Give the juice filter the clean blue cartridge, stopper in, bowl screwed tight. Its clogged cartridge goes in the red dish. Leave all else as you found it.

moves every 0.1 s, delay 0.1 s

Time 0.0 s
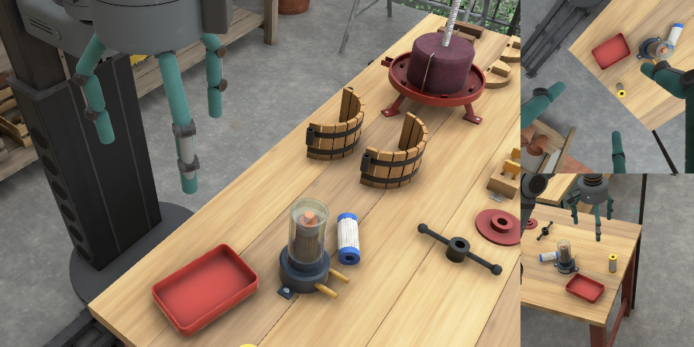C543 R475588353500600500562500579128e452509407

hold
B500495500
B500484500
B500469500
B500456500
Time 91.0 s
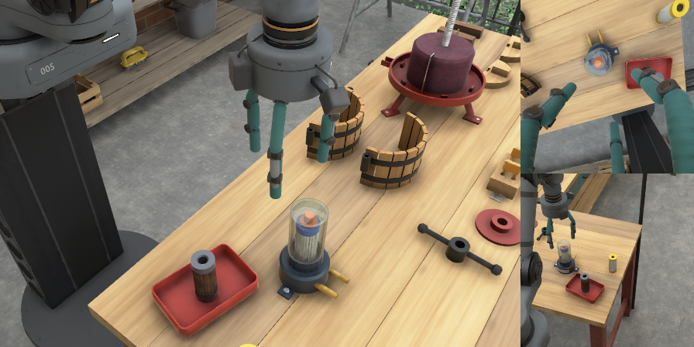C543 R508620381500600500476500403100e467511406

hold
hold
hold
hold
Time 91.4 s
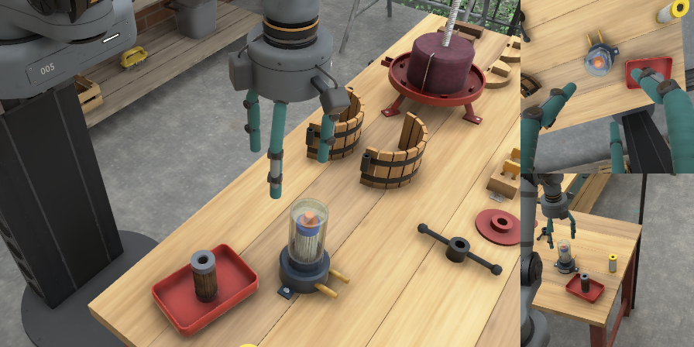C543 R508620381500600500476500403100e467511406

done
